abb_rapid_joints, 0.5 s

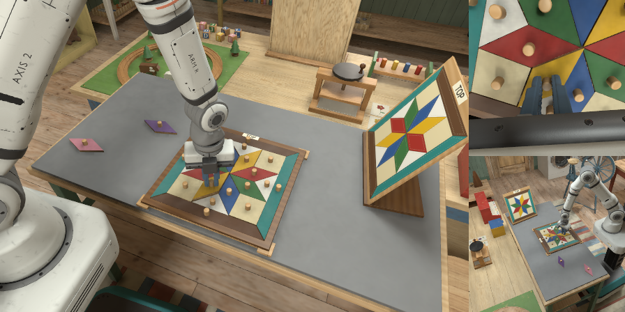R joints 36 35 130 0 14 -58, 379 -230 48, 0 0 -100, 38 -92 0, 12. Torso joints 542. Camera -98 -437 680, 66 21 -72, 30 -95 1
MoveAbsJ [35.8,35.4,130.0,0.1,14.5,-58.2], vmax, fine, tool0;
g_MoveTo 12.3;
Set_torso [541.7];

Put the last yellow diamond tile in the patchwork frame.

MoveAbsJ [35.8,36.1,130.1,0.1,13.8,-58.2], vmax, fine, tool0;
g_MoveTo 27.3;
